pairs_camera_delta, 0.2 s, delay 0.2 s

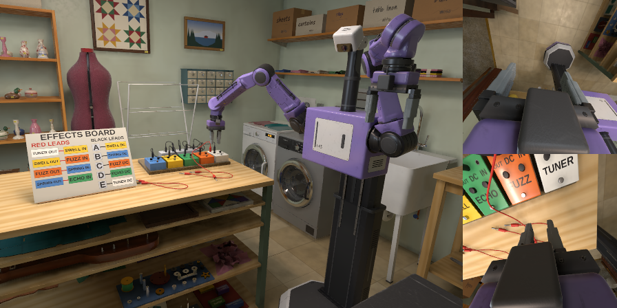R -93 -71 1745, -5 95 30, 93 -6 35, 30. L 403 -85 788, -3 96 26, -50 -24 83, 94. Base. Camera 1413, 3 -96 -26

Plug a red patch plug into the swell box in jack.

R: position x=-1 y=+63 z=-63 rotation rx=-30.4 ry=+6.2 rz=-8.2 | L: position x=+0 y=+0 z=+0
